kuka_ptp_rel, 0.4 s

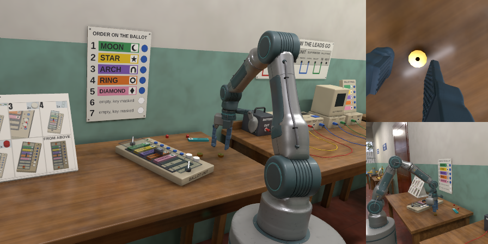R joints 9 23 107 -3 49 -148, 535 -94 56, 0 -4 -100, -64 -77 3, 41. Torso joints 37. Base. Camera -601 685 551, 86 -42 -28, -41 -91 10

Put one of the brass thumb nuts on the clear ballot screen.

PTP_REL {A1 0.48, A2 1.54, A3 -0.11, A4 0.37, A5 -0.52, A6 -0.06}
